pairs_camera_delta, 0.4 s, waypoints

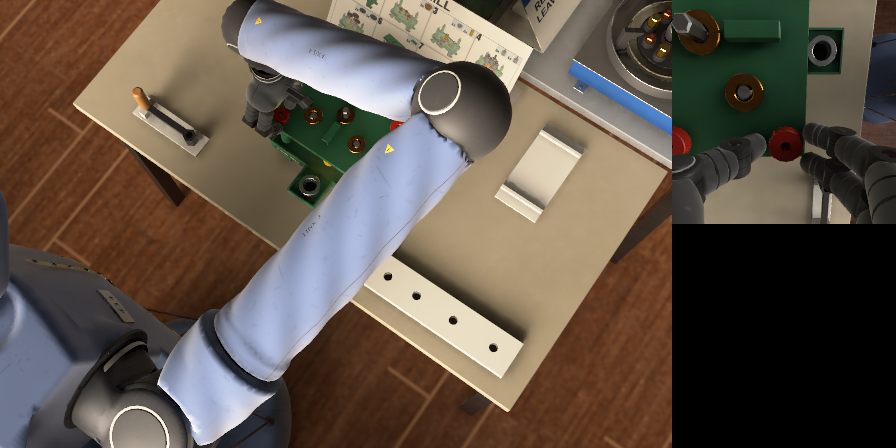R -107 -214 1658, 4 28 96, -64 75 -19, 33, tips 0 -28 177, 15 27 178, -15 27 178. Base. Camera 2509, -5 -27 -96

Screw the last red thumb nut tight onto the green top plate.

position x=-1 y=+1 z=+0 rotation rx=-1.6 ry=-12.5 rz=-43.0 grip=+1 thumb thumb_x=+0 thumb_y=+0 thumb_z=+0 index index_x=+0 index_y=+0 index_z=+0 middle middle_x=+0 middle_y=+0 middle_z=+0 | base forward=+0 left=+0 turn_left=+0.0
